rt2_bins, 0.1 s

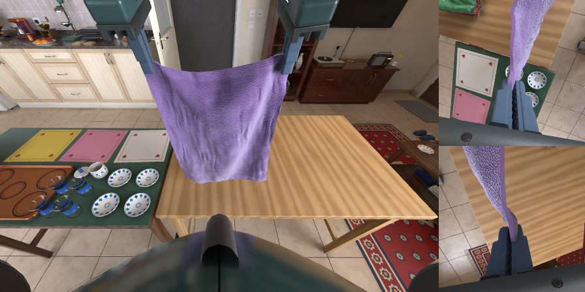R 456 -135 1313, 24 -11 -96, 97 1 24, 3. L 455 144 1314, 25 0 -97, -97 -1 -25, 3. Base. Head 0 45. Camera 111 1 1429, 71 0 -71, 0 -100 0

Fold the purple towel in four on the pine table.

0 128 128 128 128 128 128 254 128 128 128 128 128 128 255 128 124 128 128 128
